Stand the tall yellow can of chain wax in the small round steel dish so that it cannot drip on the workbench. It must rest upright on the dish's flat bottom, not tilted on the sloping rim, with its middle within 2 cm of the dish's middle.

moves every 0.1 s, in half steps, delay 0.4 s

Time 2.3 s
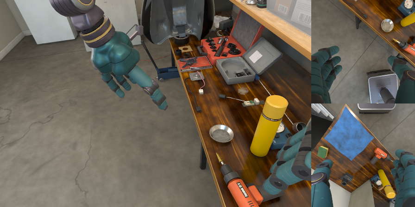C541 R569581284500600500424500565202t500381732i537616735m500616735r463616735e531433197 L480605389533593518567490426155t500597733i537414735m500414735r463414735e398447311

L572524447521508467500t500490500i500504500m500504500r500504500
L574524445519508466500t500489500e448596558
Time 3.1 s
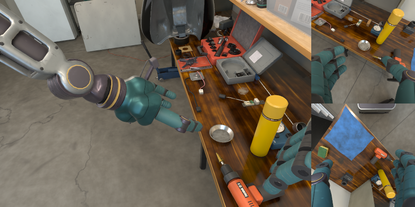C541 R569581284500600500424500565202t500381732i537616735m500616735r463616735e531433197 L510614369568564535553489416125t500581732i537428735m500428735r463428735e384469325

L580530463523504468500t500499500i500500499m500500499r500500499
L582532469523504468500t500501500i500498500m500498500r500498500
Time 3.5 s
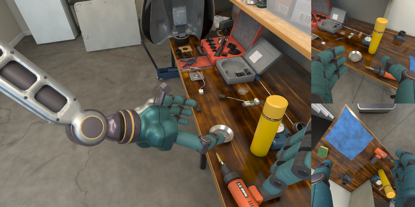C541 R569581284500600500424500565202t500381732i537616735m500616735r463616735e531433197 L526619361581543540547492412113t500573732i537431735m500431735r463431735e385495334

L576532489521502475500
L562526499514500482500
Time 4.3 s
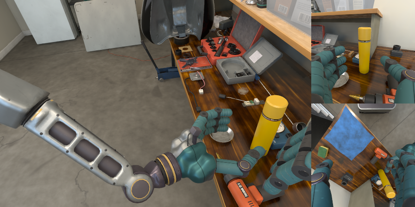C541 R569581284500600500424500565202t500381732i537616735m500616735r463616735e531433197 L553630357590508543543500410116t500573732i537429735m500429735r463429735e400540334

hold
hold
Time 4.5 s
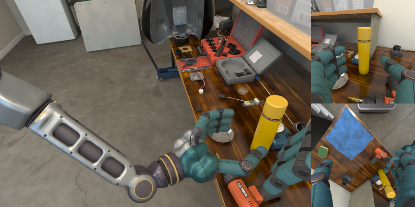C541 R569581284500600500424500565202t500381732i537616735m500616735r463616735e531433197 L554630357590508543544500410116t500573732i537429735m500429735r463429735e401541333

L499494498
L498494497
hold
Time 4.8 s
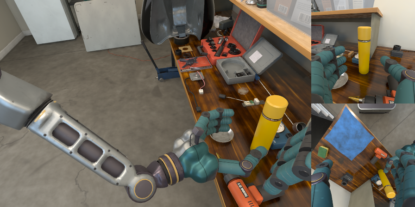C541 R569581284500600500424500565202t500381732i537616735m500616735r463616735e531433197 L554630357590508543544500410116t500573732i537429735m500429735r463429735e401540334

hold
hold
L512498503t500497500i500503500m500503500r500503500
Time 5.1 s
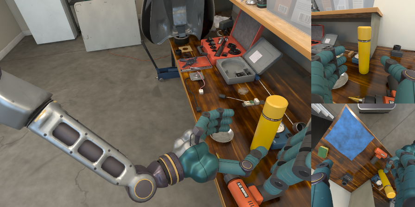C541 R569581284500600500424500565202t500381732i537616735m500616735r463616735e531433197 L554630357590508543544500410116t500573732i537429735m500429735r463429735e401540334

L524502509t500495500i500505500m500505500r500505500
L538504514
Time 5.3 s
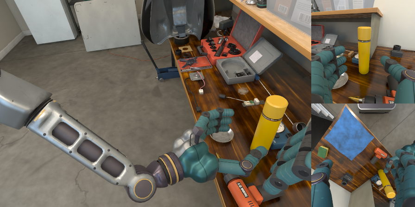C541 R569581284500600500424500565202t500381732i537616735m500616735r463616735e531433197 L554630357590508544544500410116t500573732i537429735m500429735r463429735e401540334

L544508520t500495500i500505500m500505500r500505500
L554508522t500495500i500505500m500505500r500505500
L561508525t500495500i500505500m500505500r500505500
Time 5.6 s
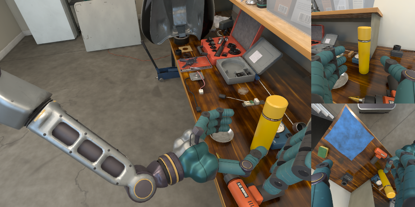C541 R569580284500600500424500565202t500381732i537616735m500616735r463616735e531433197 L555630358590508543543500410114t500573732i537430735m500430735r463430735e403541333

L556506526t500495500i500505500m500505500r500505500
L552502524t500495500i500505500m500505500r500505500
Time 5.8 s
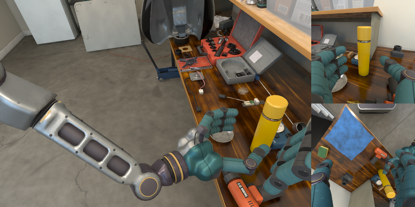C541 R569581284500600500424500565202t500381732i537616735m500616735r463616735e531433197 L559631360590508543543500410108t500570732i537434735m500433735r463433735e406543332

L540500520t500495500i500505500m500505500r500505500
L533498515t500495500i500505500m500505500r500505500
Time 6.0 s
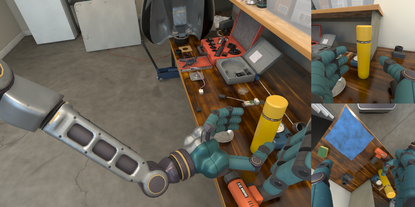C541 R569581284500600500424500565202t500381732i537616735m500616735r463616735e531433197 L565632362590508543543500410102t500567732i537436735m500436735r463436735e411545331

L523500511t500495500i500505500m500505500r500505500
L516498508t500495500i500505500m500505500r500505500
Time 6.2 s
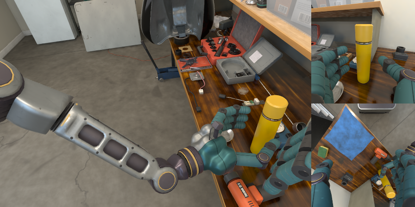C541 R569581284500600500424500565202t500381732i537616735m500616735r463616735e531433197 L571633365590508543543500410097t500565732i537439735m500439735r463439735e415547329

Lt500495500i500505500m500505500r500505500
L500496500t500495500i500505500m500505500r500505500
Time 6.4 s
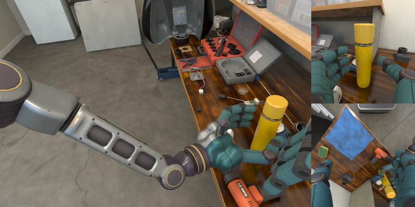C541 R569581284500600500424500565202t500381732i537616735m500616735r463616735e531433197 L575634367590508543543500410092t500562732i537442735m500442735r463442735e418548328

Lt500495500i500505500m500505500r500505500
Lt500495500i500505500m500505500r500505500
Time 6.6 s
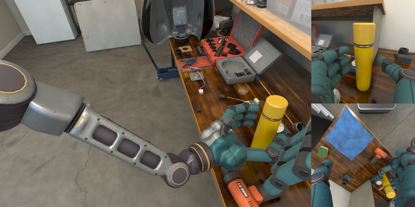C541 R569581284500600500424500565202t500381732i537616735m500616735r463616735e531433197 L578634368590508543543500410086t500559732i537445735m500445735r463444735e420548328

Lt500495500i500505500m500505500r500505500
Lt500495500i500505500m500505500r500505500
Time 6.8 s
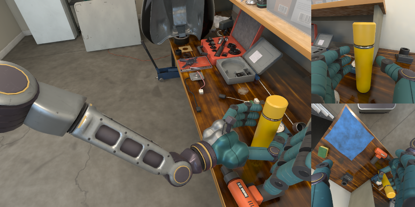C541 R569581284500600500424500565202t500381732i537616735m500616735r463616735e531433197 L578634368590508543543500410081t500557732i537447735m500447735r463447735e420548328

L499496498t500494500i500505500m500505500r500505500
Lt500494500i500505500m500505500r500505500
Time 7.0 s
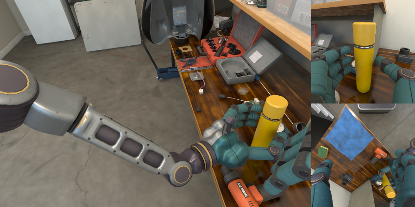C541 R569581284500600500424500565202t500381732i537616735m500616735r463616735e531433197 L578634368590508543544500410076t500554732i537450735m500450735r463450735e420548328

Lt500494500i500505500m500505500r500505500
Lt500494500i500505500m500505500r500505500
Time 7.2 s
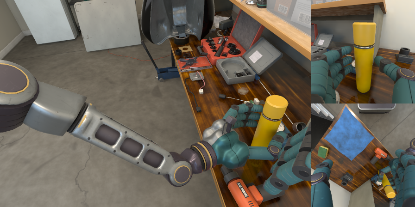C541 R569581284500600500424500565202t500381732i537616735m500616735r463616735e531433197 L578634368590508543544500410070t500551732i537453735m500453735r463453735e420548328

Lt500499500i500505500m500505500r500505500
Li500505500m500505500r500505500
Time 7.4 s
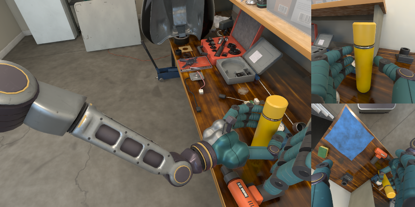C541 R569581284500600500424500565202t500381732i537616735m500616735r463616735e531433197 L578634368590508543544500410064t500549732i537456735m500456735r463456735e420548328

Lt500498499i500501500m500501500r500501500
Lt500489497i500503499m500503499r500503499
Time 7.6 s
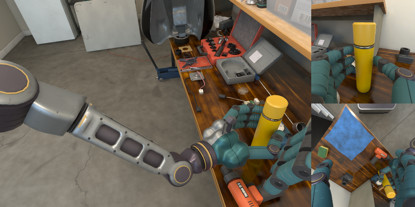C541 R569581284500600500424500565202t500381732i537616735m500616735r463616735e531433197 L578634368590508543544500410059t500546732i537459735m500459735r463459735e420548328

Lt500480495i500507498m500507498r500507498
Lt500475493i500511497m500511497r500511497
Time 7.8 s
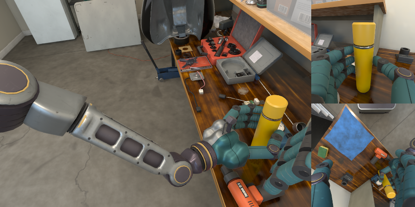C541 R569581284500600500424500565202t500381732i537616735m500616735r463616735e531433197 L578634369590508543544500410056t500546732i537461735m500461735r463461735e420548328

hold
L499490498i500512497m500512497r500512497
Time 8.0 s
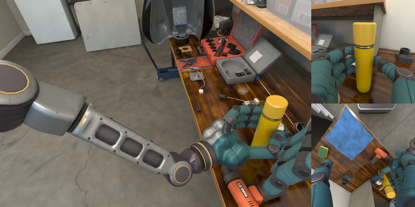C541 R569581284500600500424500565202t500381732i537616735m500616735r463616735e531433197 L578634369590508543544500410055t500545732i537461735m500461735r463462735e420548328

L499478498
L496458501
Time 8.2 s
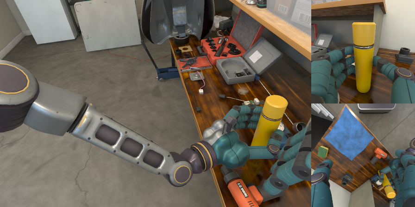C541 R569581284500600500424500565202t500381732i537616735m500616735r463616735e531433197 L578634368590508543544500410053t500542732i537461735m500461735r463462735e420548328

L492440503
L478434514
L459440525
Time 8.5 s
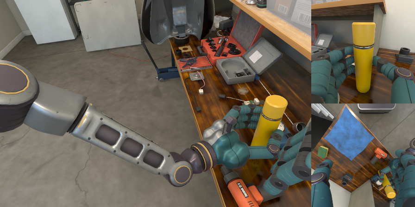C541 R569581284500600500424500565202t500381732i537616735m500616735r463616735e531433197 L578634368590509543544500410052t500542732i537461735m500461735r463462735e420547328

L433456544
R497496500 L417474556
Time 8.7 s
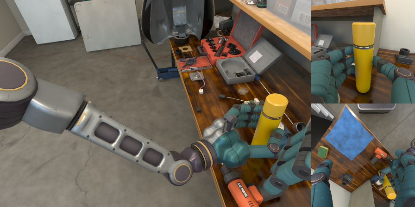C541 R569581284500600500424500565202t500381732i537616735m500616735r463616735e531433197 L578630369590509544544500410052t500542732i537461735m500461735r463462735e418543329

L411490561e438486514
L414494559
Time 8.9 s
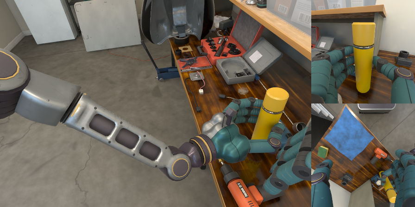C541 R569581284500600500424500565202t500381732i537616735m500616735r463616735e531433197 L575624370589509544544500410052t500542732i537461735m500461735r463462735e414538331

L425500550
R499496496 L438506544
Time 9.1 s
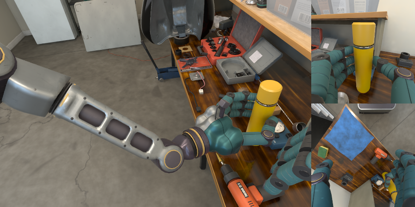C541 R569581284500600500424500565202t500381732i537616735m500616735r463616735e531433197 L568621375589509544544500410052t500542732i537461735m500461735r463462735e408534333

L454514529
L473518517
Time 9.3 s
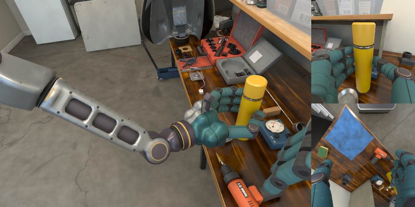C541 R569581284500600500424500565202t500381732i537616735m500616735r463616735e531433197 L560620381590509543544500410052t500542732i537461735m500461735r463462735e401532335

L485516506
hold
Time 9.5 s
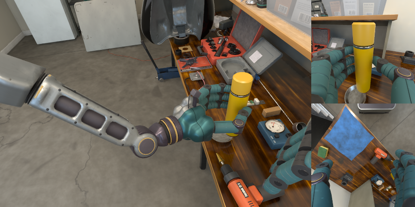C541 R569580284500600500424500565202t500381732i537616735m500616735r463616735e531433197 L552621386590509543543500410052t500542732i537461735m500461735r463462735e397532335

L499496498
hold
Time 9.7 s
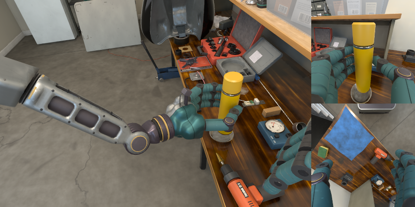C541 R569580284500600500424500565202t500381732i537616735m500616735r463616735e531433197 L548623389590509543543500410052t500542732i537461735m500461735r463462735e395534335

hold
hold
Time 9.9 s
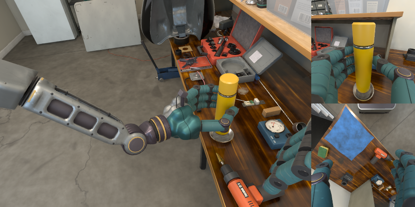C541 R569580284500600500424500565202t500381732i537616735m500616735r463616735e531433197 L547625390590508543543500410052t500542732i537461735m500461735r463462735e395535335

R499498498
L502492496
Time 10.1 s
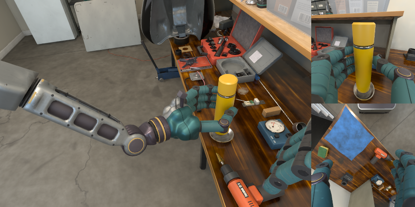C541 R569580284500600500424500565202t500381732i537616735m500616735r463616735e531433197 L547625390590508543543500410052t500542732i537461735m500461735r463462735e395535335

hold
hold
R499496496
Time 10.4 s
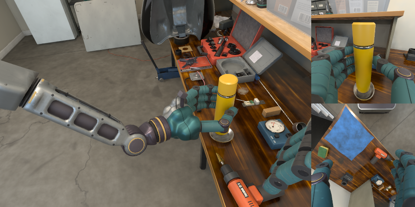C541 R569580284500600500424500565202t500381732i537616735m500616735r463616735e531433197 L547625390590508543544500410052t500542732i537461735m500461735r463462735e395535335

hold
hold
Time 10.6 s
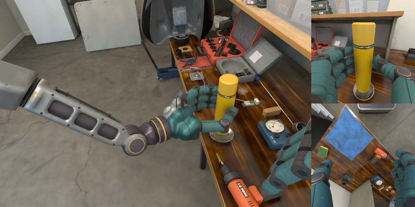C541 R569581284500600500424500565202t500381732i537616735m500616735r463616735e531433197 L548625389590508543544500410052t500542732i537461735m500461735r463462735e395535335

L499504496
L501512494
L501522494
L500524497
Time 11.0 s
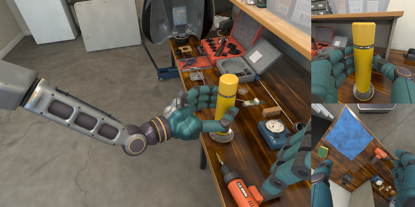C541 R569581284500600500424500565202t500381732i537616735m500616735r463616735e531433197 L548625389590509543544500410052t500542732i537461735m500461735r463462735e395535335

L499524496
L498518497
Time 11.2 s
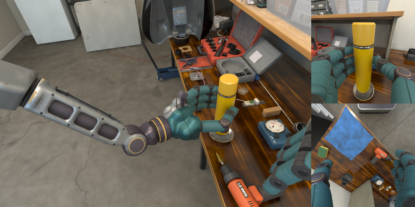C541 R569580284500600500424500565202t500381732i537616735m500616735r463616735e531433197 L548626389590509543544500410052t500542732i537461735m500461735r463462735e395536335

L498510497
L499506498
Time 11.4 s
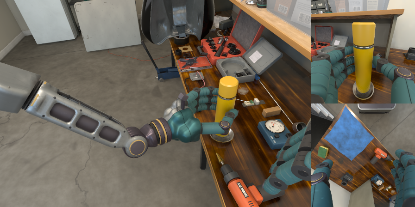C541 R569581284500600500424500565202t500381732i537616735m500616735r463616735e531433197 L548629389590508543543500410052t500542732i537461735m500461735r463462735e396539334

L500500497
hold
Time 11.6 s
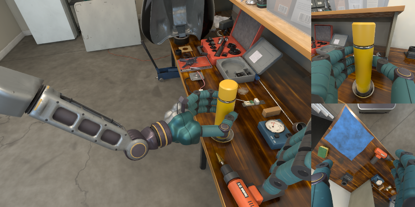C541 R569581284500600500424500565202t500381732i537616735m500616735r463616735e531433197 L548632389590508543543500410052t500542732i537461735m500461735r463462735e397541334

hold
hold
